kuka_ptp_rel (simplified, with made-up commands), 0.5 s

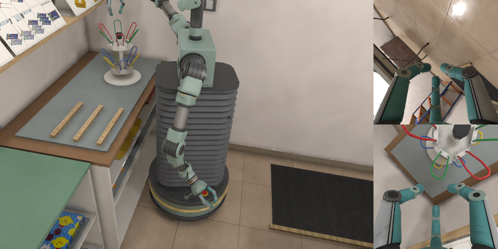R joints 135 51 -116 61 -131 148 116, 482 -484 1155, 0 1 -100, 98 18 1, 56, tips 0 -36 147, 31 17 147, -31 18 146. L joints 19 27 -130 63 -136 74 10, -88 396 395, -62 54 -57, 38 -43 -82, 24, tips 0 20 146, 17 -10 147, -17 -10 146. Torso joints 283. Base. Camera 198 1503 1781, -8 -80 -60, -100 7 5

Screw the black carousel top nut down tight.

R: PTP_REL {A1 -2.81, A2 -6.84, A3 -7.64, A4 -21.47, A5 1.45, A6 1.46, A7 -17.67}
R: GRIP(55.8)
L: PTP_REL {A1 -0.01, A2 0.00, A3 0.00, A4 0.03, A5 -0.04, A6 0.00, A7 0.07}
L: GRIP(23.8)
